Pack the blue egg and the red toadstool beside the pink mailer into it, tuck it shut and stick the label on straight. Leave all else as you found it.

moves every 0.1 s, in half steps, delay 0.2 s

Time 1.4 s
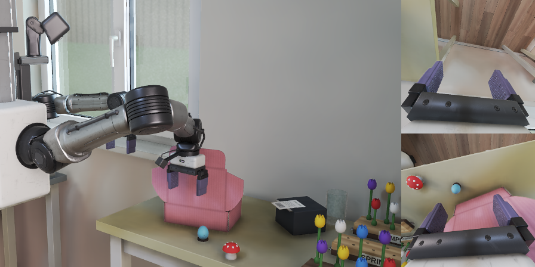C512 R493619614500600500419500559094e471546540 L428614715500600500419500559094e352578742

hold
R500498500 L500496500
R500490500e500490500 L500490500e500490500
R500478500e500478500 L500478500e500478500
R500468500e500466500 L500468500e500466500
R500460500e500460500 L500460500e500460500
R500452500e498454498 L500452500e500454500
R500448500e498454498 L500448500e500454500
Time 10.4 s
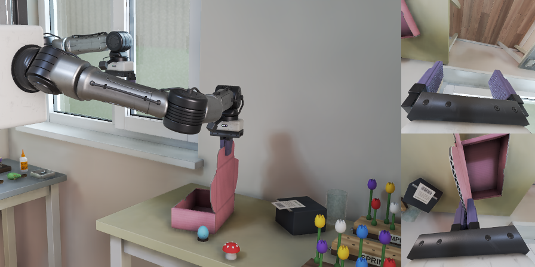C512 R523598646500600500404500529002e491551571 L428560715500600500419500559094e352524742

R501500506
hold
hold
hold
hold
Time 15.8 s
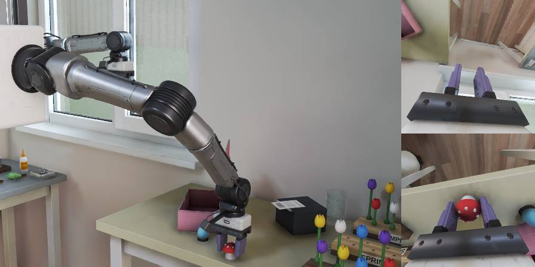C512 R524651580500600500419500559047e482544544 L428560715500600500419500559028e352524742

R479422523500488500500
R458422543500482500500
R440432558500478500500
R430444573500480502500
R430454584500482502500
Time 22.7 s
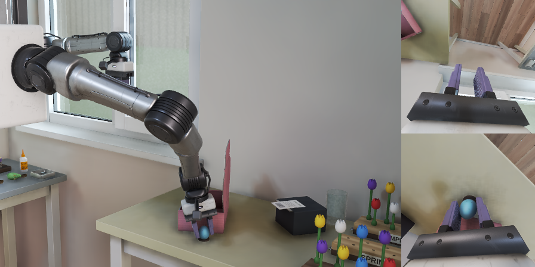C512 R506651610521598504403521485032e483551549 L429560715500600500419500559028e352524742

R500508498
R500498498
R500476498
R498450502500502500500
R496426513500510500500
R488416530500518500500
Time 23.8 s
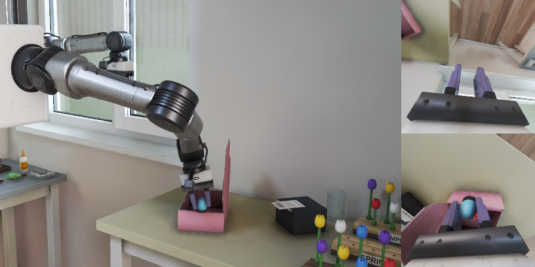C512 R504628622521598499402521505032e486548552 L428560715500600500419500559028e352523742

R518496617500522500500
R517514611500520500500
R515526601500518500500
R511528575502512500500
R510522549502508498500
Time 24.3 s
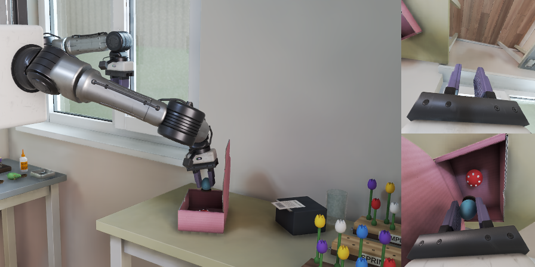C512 R509626651520598495405520525032e489563578 L428560715500600500419500559028e352524742

R505514519
R501506506
hold
hold
R502514498
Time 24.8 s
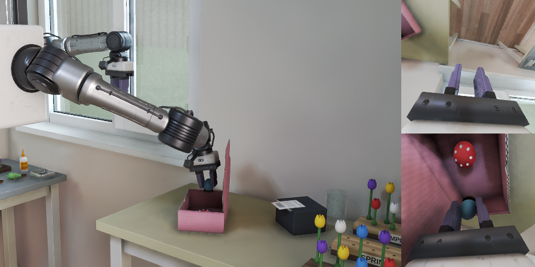C512 R510630660520598494407521530032e488567585 L428560715500600500419500559028e352524742

R502530498
R500554500
R498570500
R498574500
R500568500
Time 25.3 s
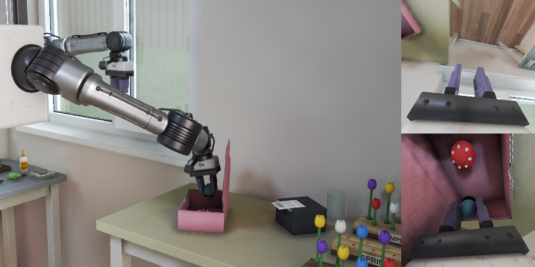C512 R511638660520598494407521530032e486571587 L428560715500600500419500559028e352524742

R500550500
R500532500500500500518
R500514500
R500510500
hold
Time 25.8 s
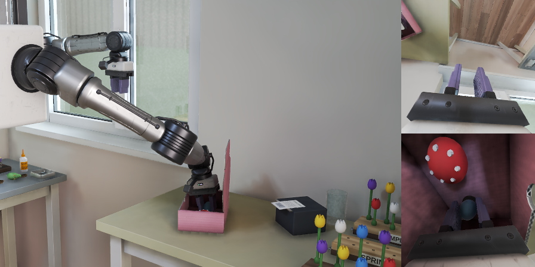C512 R510651660520598494407521530032e484576589 L429560715500600500419500559028e352523742

hold
hold
hold
hold
hold
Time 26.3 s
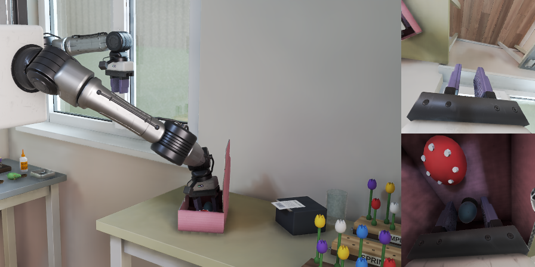C512 R510652660520598494407521530050e483576590 L428560715500600500419500559028e352524742

R500486500
R500468500e511480492
R500442500e518466487
R498422500e517464481
R480418499e515468478
R455424497
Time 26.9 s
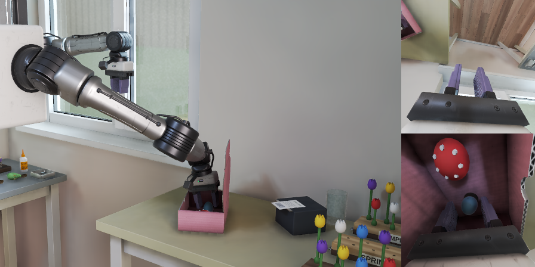C512 R510644660520598494407521530050e486571587 L428560715500600500419500559028e352524742

R424446495
R402464493
R392480492
R398486493
R422492496
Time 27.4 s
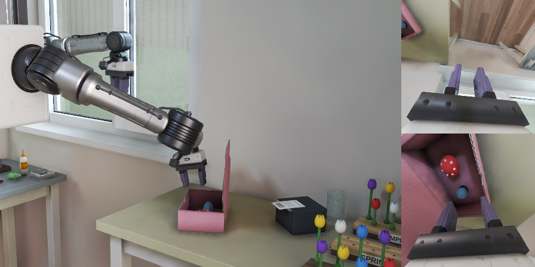C512 R493628659520598494407521529050e487568582 L428560715500600500419500559028e352524742

R451496499
R476498500
hold
hold
hold
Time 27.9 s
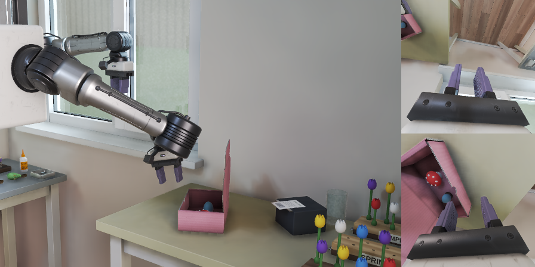C512 R478626659520598494407521529050e487570583 L428560715500600500419500559028e352524742

B501500497
B503500490
B506500479
B510500466
R502500500 B513501455
B516501445
